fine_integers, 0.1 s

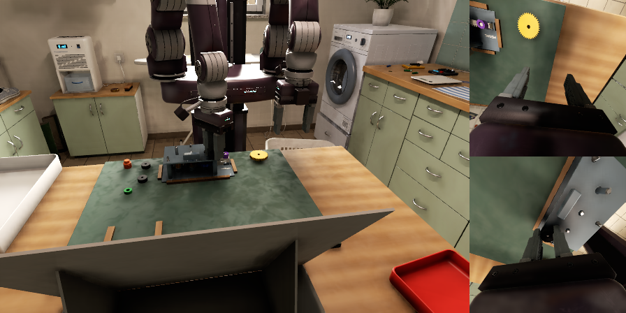R 372 -75 86, 0 0 -100, -78 -63 0, 25. L 381 133 147, 0 -2 -100, 1 100 -2, 70. Base. Camera 1026 -135 444, -86 15 -49, 17 99 1
37200,-7471,8592,28358,-13505,-13,2482,38087,13307,14722,-162,-31375,248,7009,0,0,0

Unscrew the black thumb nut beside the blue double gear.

37146,-7424,8591,30745,-6401,-26,1886,38058,13295,14732,-161,-31378,239,7009,6,-3,-2
